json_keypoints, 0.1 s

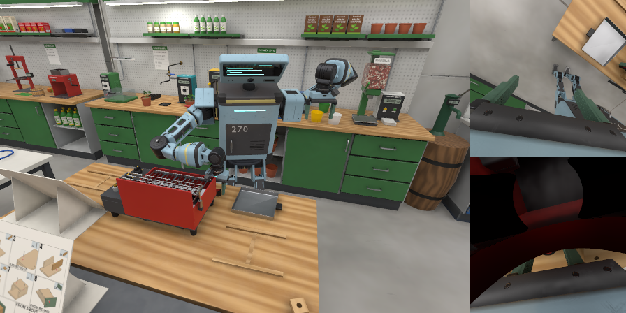R 359 -184 882, 0 0 -100, -34 -94 0, 50. L 298 314 1258, 0 0 -100, 0 -100 0, 110. Base. Camera 1380 -165 1615, -89 6 -46, 6 100 0
{"right": {"points": [358.2, -184.0, 1002.1, 370.4, -151.0, 882.2, 346.7, -216.5, 882.0]}, "left": {"points": [297.5, 314.1, 1378.1, 297.7, 249.0, 1258.1, 297.6, 379.0, 1258.0]}, "base": [0.0, 0.0, 0.000]}

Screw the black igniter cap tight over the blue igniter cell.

{"right": {"points": [358.1, -184.0, 1002.2, 366.2, -162.3, 882.3, 350.7, -205.2, 882.2]}}
